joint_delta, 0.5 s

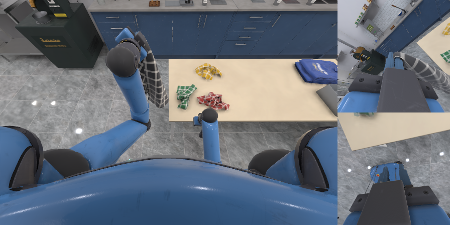R joints -4 -12 130 -1 -106 4, 383 -197 141, 21 0 -98, 0 -100 0, 30. L joints -19 35 143 -18 -102 -53, 568 120 594, 97 -1 -24, -20 -58 -79, 6. Torso joints 743. Base. Head 0 62. Camera 94 -2 850, 47 0 -88, 0 -100 0

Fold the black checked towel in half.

R503500500501501498500 L497501499497500500497 B500487510
